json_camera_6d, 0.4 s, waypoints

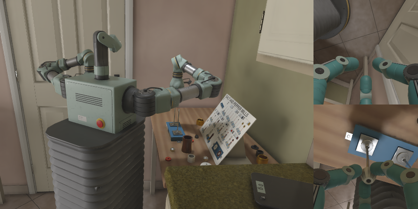R 117 -20 1364, -4 95 32, -9 32 -94, 18, tips 0 -15 144, 16 7 145, -17 8 145. L -425 -66 1427, -4 95 32, -89 -18 41, 23, tips 0 20 147, 17 -10 147, -17 -10 147. Base. Camera 605, 4 -94 -33
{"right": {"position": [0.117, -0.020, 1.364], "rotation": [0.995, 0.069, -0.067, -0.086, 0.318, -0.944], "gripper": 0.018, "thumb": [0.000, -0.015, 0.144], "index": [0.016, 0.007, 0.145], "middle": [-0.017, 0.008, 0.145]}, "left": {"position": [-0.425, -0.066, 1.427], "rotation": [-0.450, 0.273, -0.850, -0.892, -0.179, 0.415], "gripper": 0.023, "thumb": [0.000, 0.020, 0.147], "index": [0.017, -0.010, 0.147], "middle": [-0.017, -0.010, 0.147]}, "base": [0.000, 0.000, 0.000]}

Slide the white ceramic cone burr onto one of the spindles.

{"right": {"position": [0.114, 0.041, 1.387], "rotation": [0.995, 0.074, -0.067, -0.072, 0.064, -0.995], "gripper": 0.003, "thumb": [0.000, -0.015, 0.145], "index": [0.011, 0.006, 0.143], "middle": [-0.011, 0.007, 0.143]}, "left": {"position": [-0.425, -0.066, 1.427], "rotation": [-0.450, 0.274, -0.850, -0.892, -0.180, 0.414], "gripper": 0.024, "thumb": [0.000, 0.020, 0.146], "index": [0.018, -0.010, 0.147], "middle": [-0.017, -0.010, 0.147]}, "base": [0.000, 0.000, 0.000]}
